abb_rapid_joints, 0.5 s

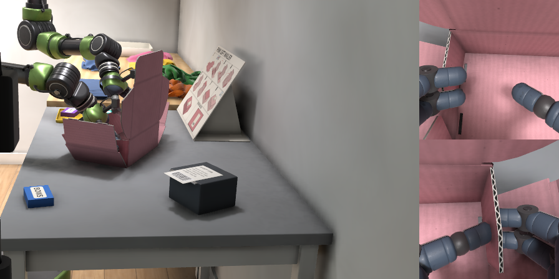R joints -10 -8 95 31 -54 70, 538 -127 819, 63 -15 -76, 2 -98 21, 0, tips 0 -5 126, 12 10 130, -12 7 131. L joints -21 -10 106 27 -57 90, 509 55 872, 57 8 -82, 1 -100 -9, 40, tips 0 29 129, 12 -28 131, -12 -28 131. Torso joints 696. Base. Camera 1167 -1415 1284, -26 92 -28, 95 29 7
T_ROB_R: MoveAbsJ [-10.5,-8.1,94.8,31.1,-53.6,69.8], vmax, fine, tool0;
T_ROB_R: g_MoveTo 0.0;
T_ROB_R: Set_thumb [0.0,-4.9,125.6];
T_ROB_R: Set_index [11.5,9.7,130.0];
T_ROB_R: Set_middle [-11.5,7.3,130.8];
T_ROB_L: MoveAbsJ [-20.6,-9.5,105.6,27.5,-57.0,89.8], vmax, fine, tool0;
T_ROB_L: g_MoveTo 39.8;
T_ROB_L: Set_thumb [0.0,28.9,129.4];
T_ROB_L: Set_index [11.5,-27.6,130.5];
T_ROB_L: Set_middle [-11.5,-28.3,130.9];
Set_torso [696.3];
Set_base [0.0,0.0,0.0];

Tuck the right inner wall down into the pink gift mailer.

T_ROB_R: MoveAbsJ [-10.5,-7.8,92.9,31.6,-53.8,69.2], vmax, fine, tool0;
T_ROB_R: Set_thumb [0.0,6.1,118.6];
T_ROB_R: Set_index [11.5,-3.3,123.8];
T_ROB_R: Set_middle [-11.5,-4.8,122.6];
T_ROB_L: MoveAbsJ [-21.7,-14.6,108.0,29.2,-46.3,83.0], vmax, fine, tool0;
T_ROB_L: g_MoveTo 39.7;
T_ROB_L: Set_thumb [0.0,28.8,129.8];
T_ROB_L: Set_index [11.5,-27.6,130.8];
T_ROB_L: Set_middle [-11.5,-28.2,131.0];
Set_base [-0.1,0.0,0.0];
